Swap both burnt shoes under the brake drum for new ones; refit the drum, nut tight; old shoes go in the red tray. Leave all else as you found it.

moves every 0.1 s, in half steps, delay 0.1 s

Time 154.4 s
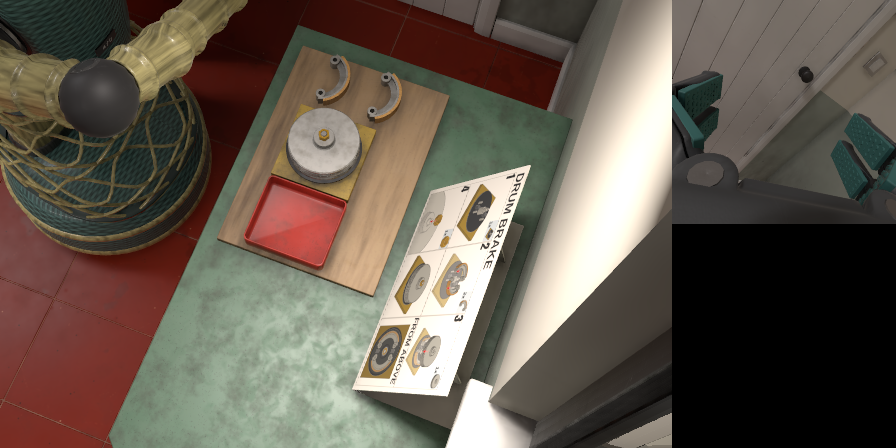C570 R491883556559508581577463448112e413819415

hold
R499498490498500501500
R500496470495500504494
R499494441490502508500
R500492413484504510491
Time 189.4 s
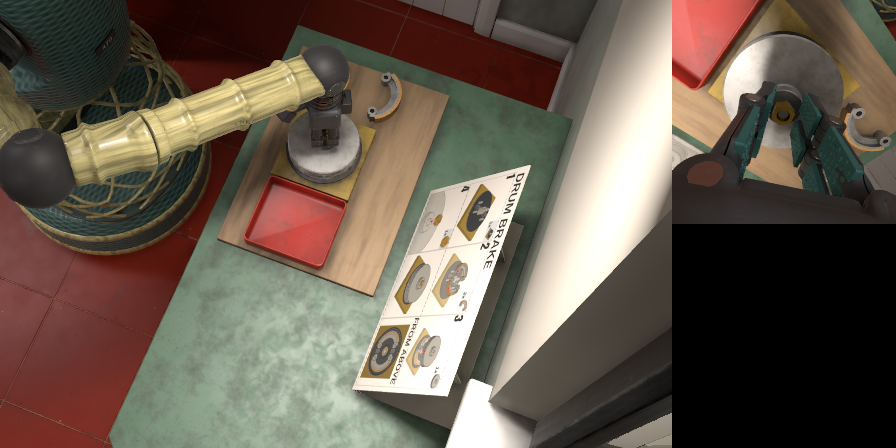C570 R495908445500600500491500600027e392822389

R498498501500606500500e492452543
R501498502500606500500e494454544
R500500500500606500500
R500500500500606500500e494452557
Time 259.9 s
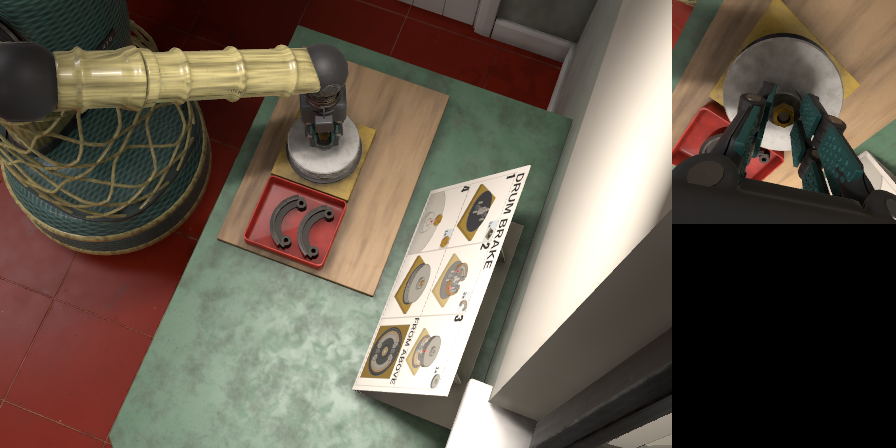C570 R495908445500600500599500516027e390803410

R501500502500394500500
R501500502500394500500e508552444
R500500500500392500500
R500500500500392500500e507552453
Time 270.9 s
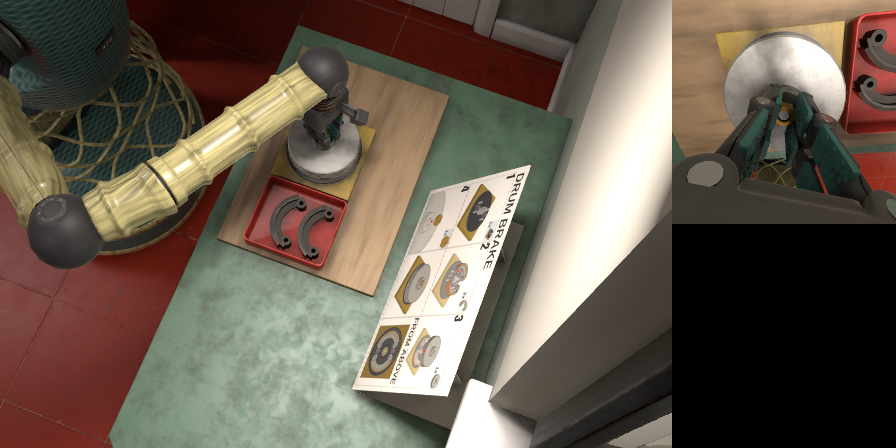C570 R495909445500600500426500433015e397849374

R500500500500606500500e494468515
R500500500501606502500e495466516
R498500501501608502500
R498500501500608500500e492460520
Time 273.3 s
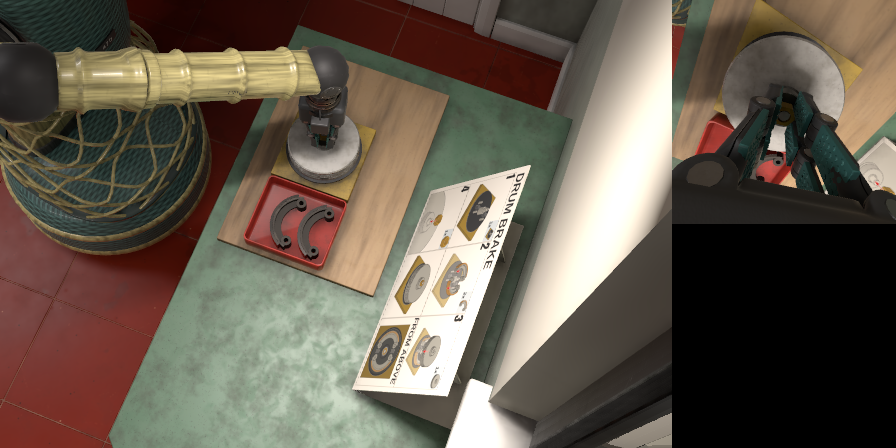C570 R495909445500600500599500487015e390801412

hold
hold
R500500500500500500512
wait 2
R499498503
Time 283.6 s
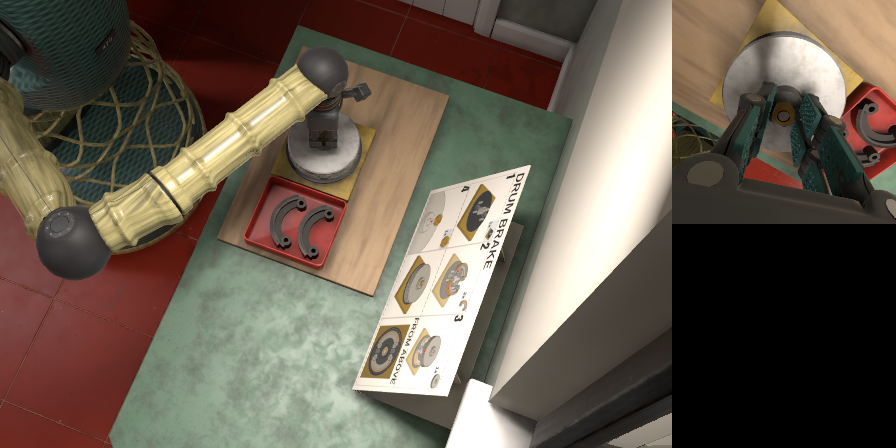C570 R495909445500600500509500400027e399856372

R501500502500452500500
hold
hold
R500500500500502500473
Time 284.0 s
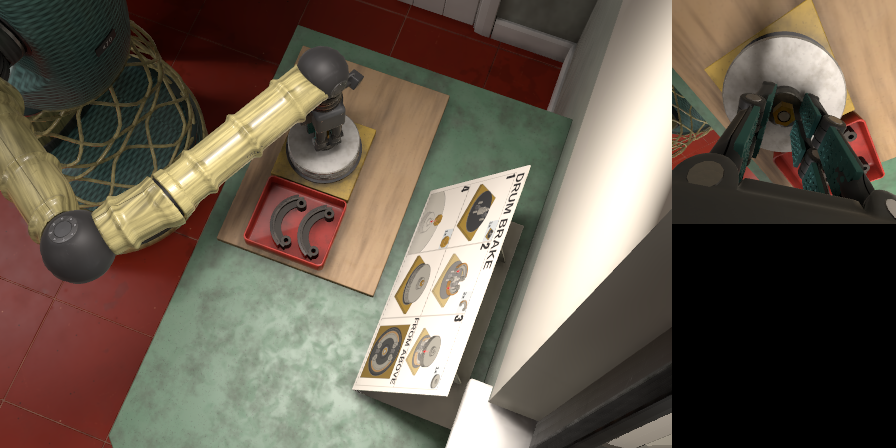C570 R495909445500600500539500408027e400859371

hold
hold
hold
hold
hold
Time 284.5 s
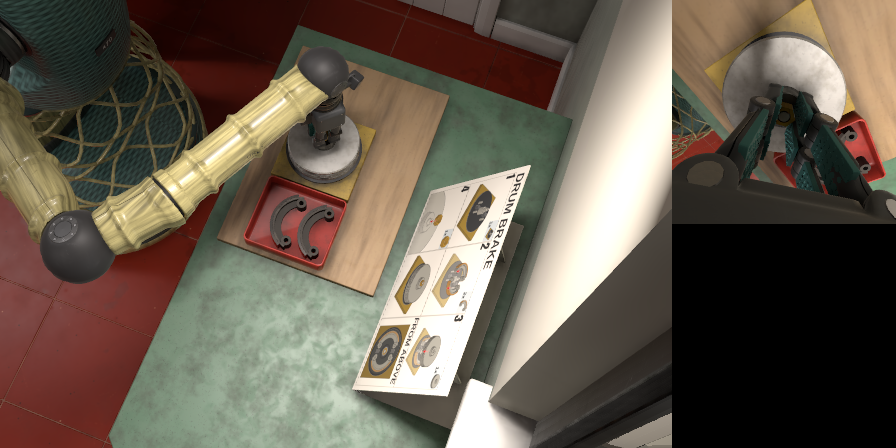C570 R495909445500600500538500408015e400859371

R500498500498542501500e499492503
R500498500500584500500e498482505
R500498500500600500500e494474506
R500498500500602500500
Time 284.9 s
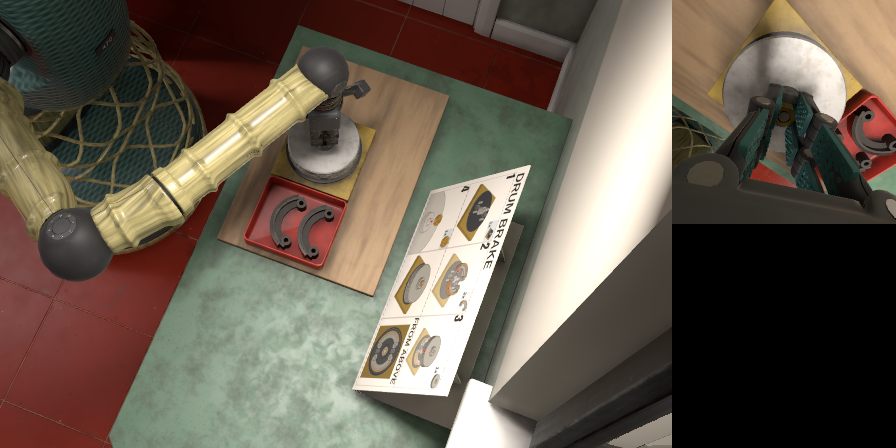C570 R495909445500600500509500400015e399858371

R500498500500602500500e492470509
R500498500500602500500
R500498500501602502500e495470510
R500498500501602502500
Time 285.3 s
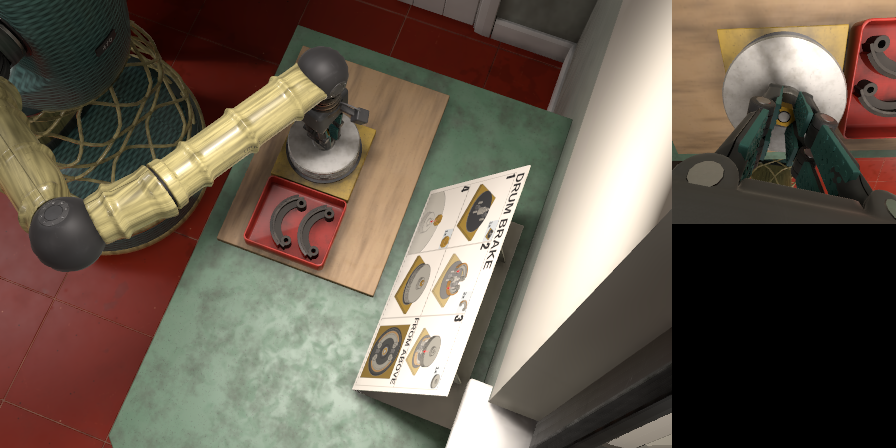C570 R495909445500600500430500429015e398851373

R500498500500602500500e494468513
R500498500498602501500
R500498500498602501500e493464517
R500498500500602500500
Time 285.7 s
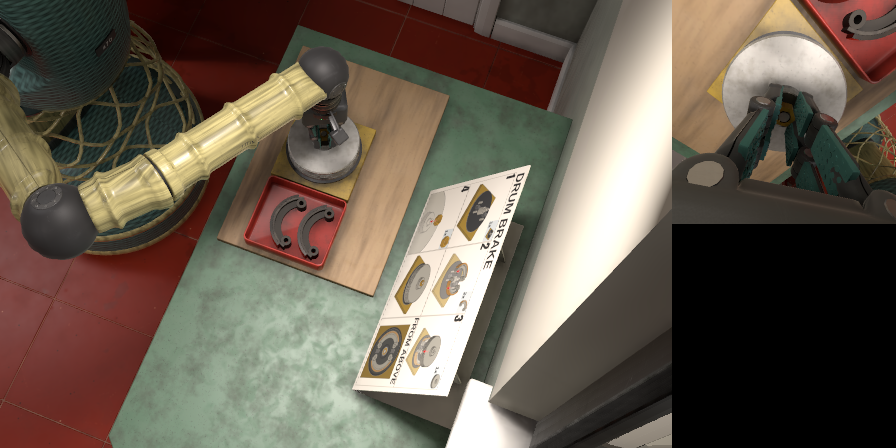C570 R495909445500600500400500498015e396844376

R500498500500602500500e493464517
R500498500501602502500
R500498500501602502500e493460523
R500498500498602501500e493460523
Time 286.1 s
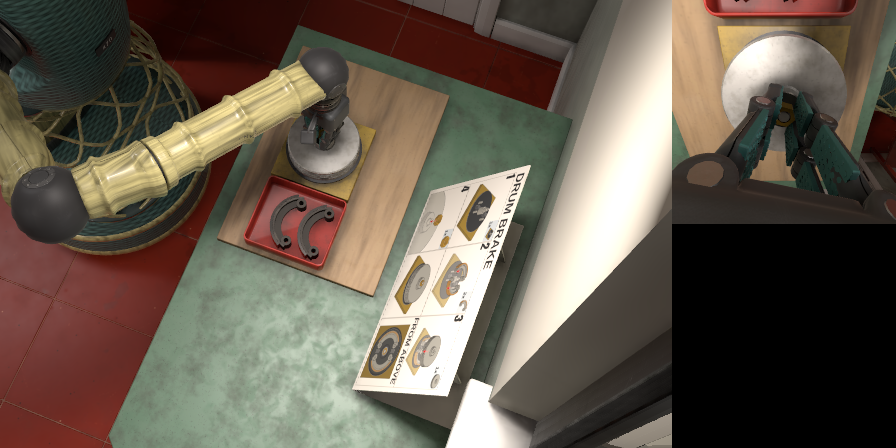C570 R495910445500600501427500568015e395836380

R500498500498602501500
R500498500501602502500e493456530
R500498500501602502500e493460530
R500498500500602500500
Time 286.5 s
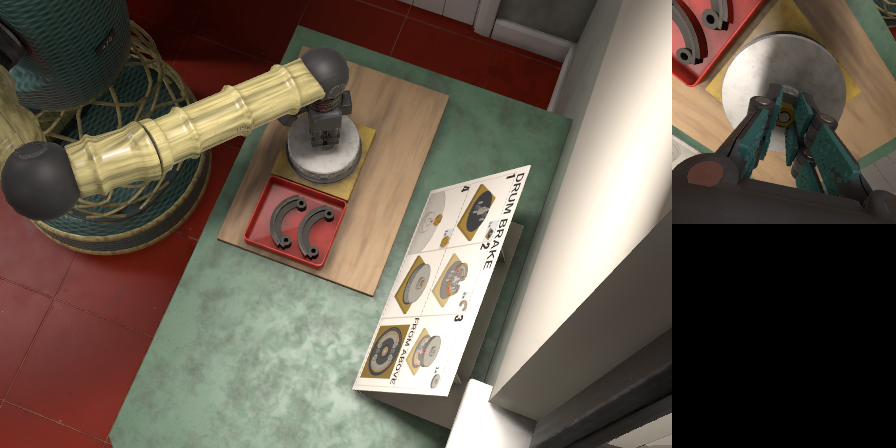C570 R495910445500600500495500600015e393827385

R498498501500602500500e493454536
R500498500500598500500
R500498500500578500500e496466533
R500498500498556501500
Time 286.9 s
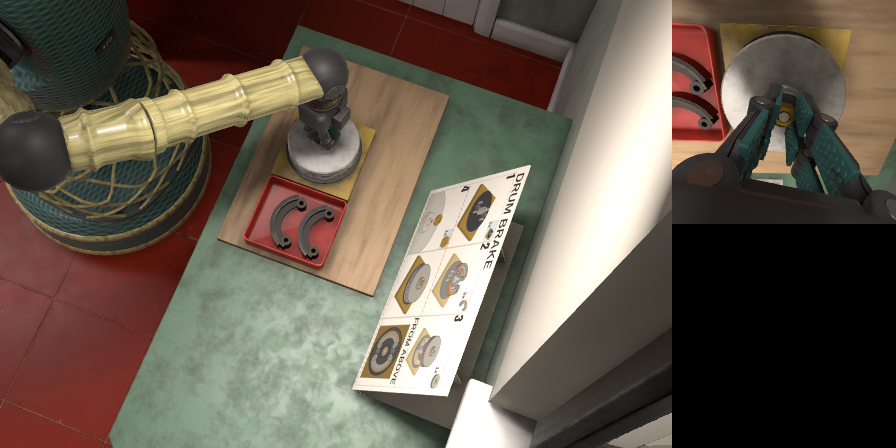C570 R495910445500600501563499578015e392817393

R500498500500546500500
R500498500500542500500e498482518
R500498500500532500500
R500498500500522500500
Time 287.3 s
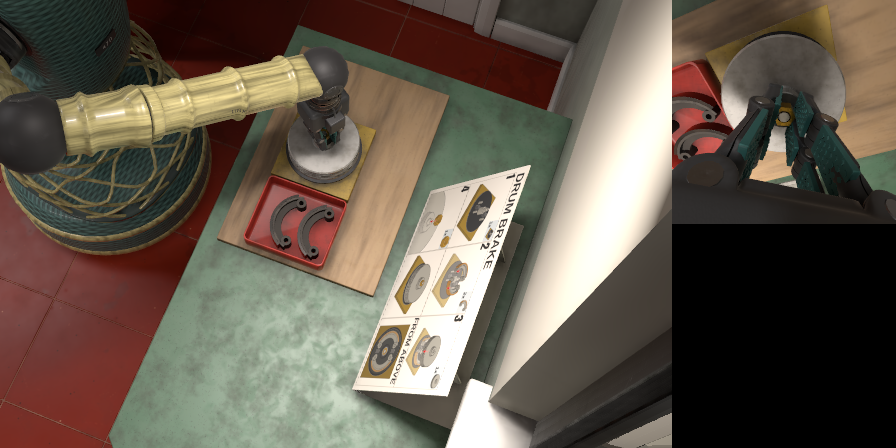C570 R495910445500600500585500553016e391813398

R500498500500518500500
R500498500500516500500
R500498500500516500500
R500498500500516500500
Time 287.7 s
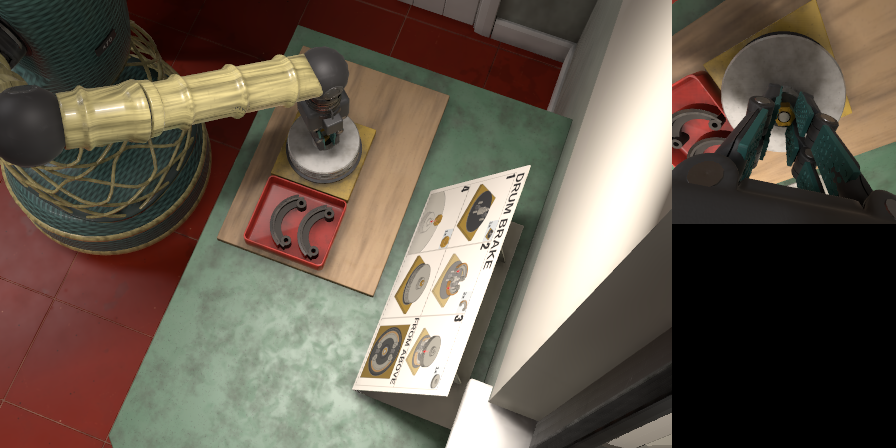C570 R495910445500600500590500543016e391811400

R500498500500516500500
R500498500500516500500
R500500500500518500500e500496506
R500500500498518501500
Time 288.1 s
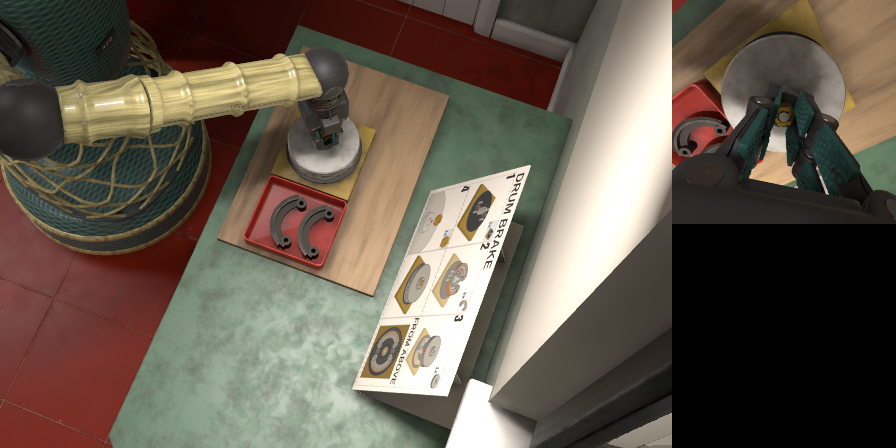C570 R495910445500600501594500533017e391809402

R500500500500494500500
hold
hold
hold
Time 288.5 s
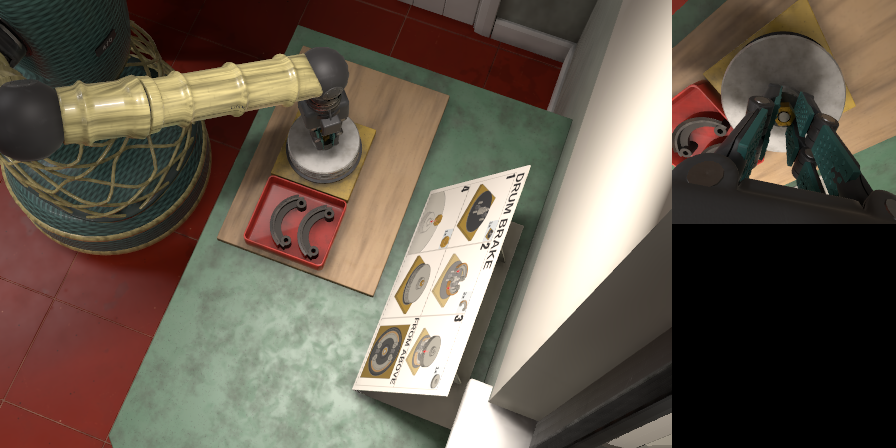C570 R495910445500600501594500534016e391809402

hold
R500500500500500500516
hold
hold
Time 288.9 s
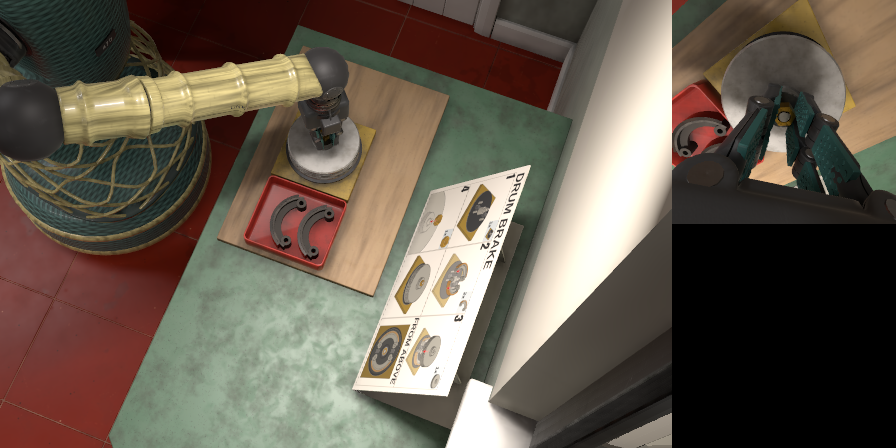C570 R495909445500600501594500535023e391809401

hold
R500492500
R500476500
R496452501499500496506
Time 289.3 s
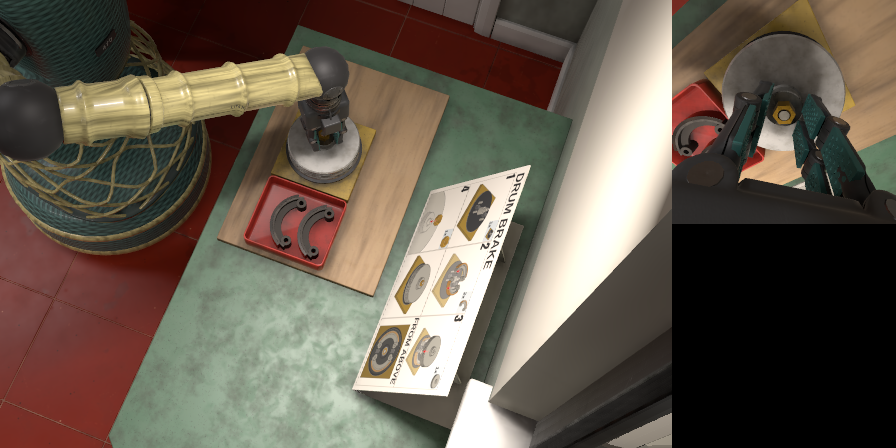C570 R495908444500600501594500535032e390809402

R492428503497500486500e454466503
R479416505497500478514e430458499
R454420507496500476500e404452497
R438428511495500474506e391454495
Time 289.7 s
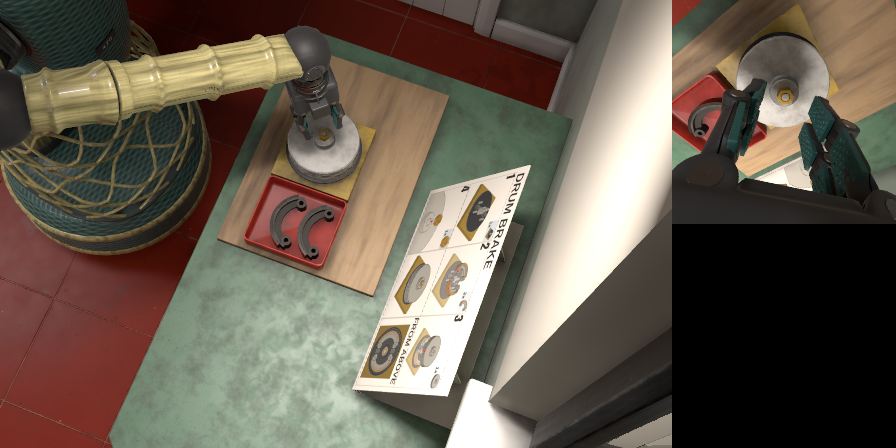C570 R493895445509600499593492535046e381802402

R435438514496500476500
R441450512497500480503
R452460508499500485500
R464470506499500492500
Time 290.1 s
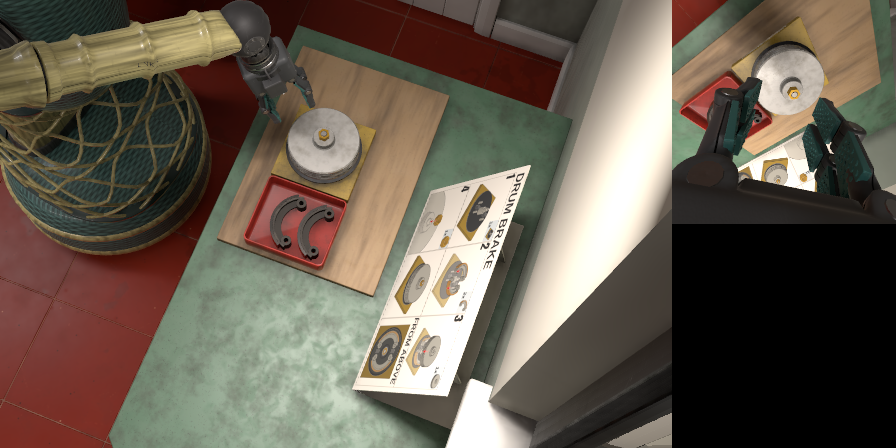C570 R478881447529596496590475535054e358793402

R476480504e469496496
R487490505500500500500e485500493
R494496502500500500500
hold
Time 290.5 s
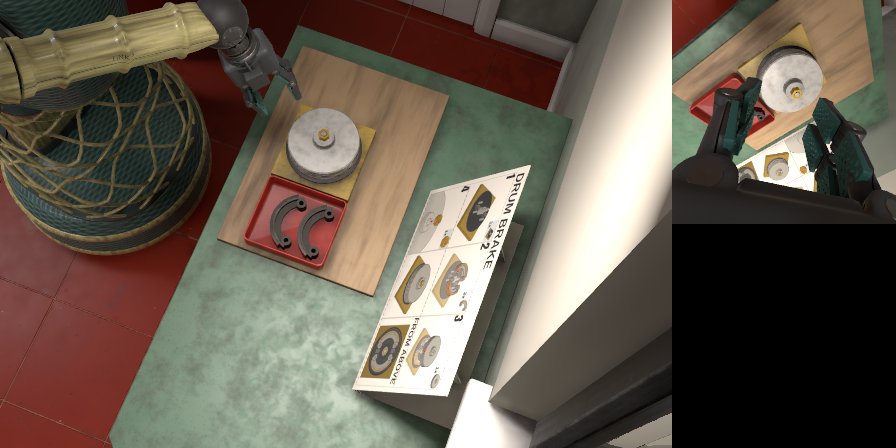C570 R474877448531595495589472535054e350792402

hold
hold
hold
hold
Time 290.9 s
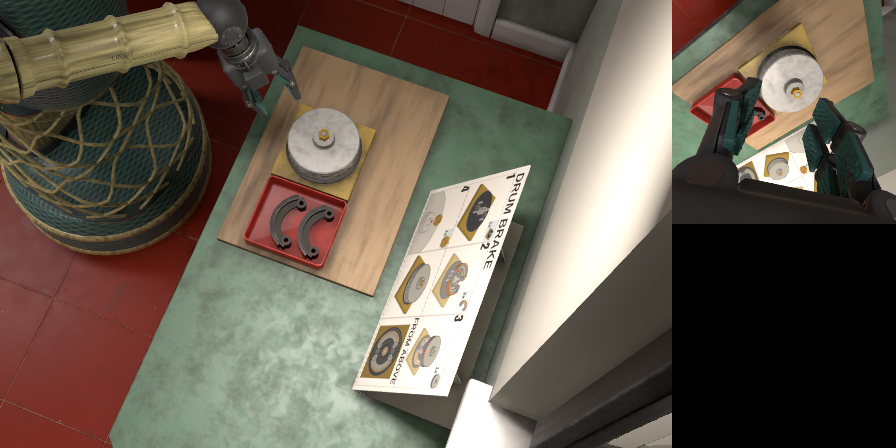C570 R474877448531595495589472535054e350792402

hold
hold
hold
hold
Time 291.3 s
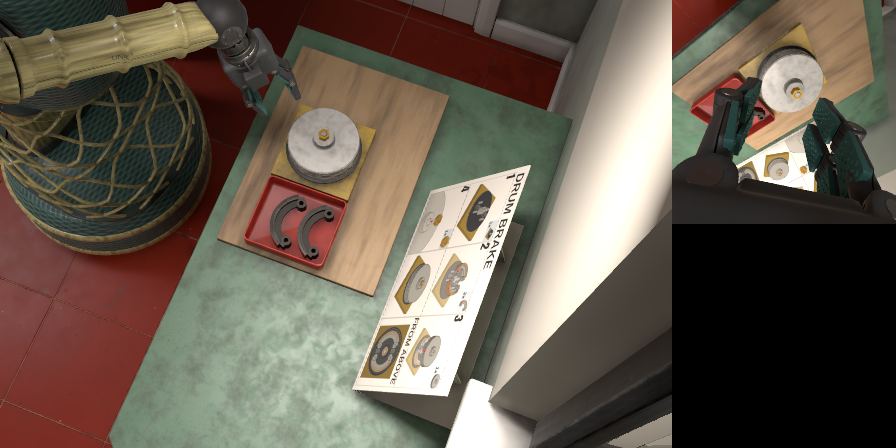C570 R474877448531595495589472535054e350792402

done
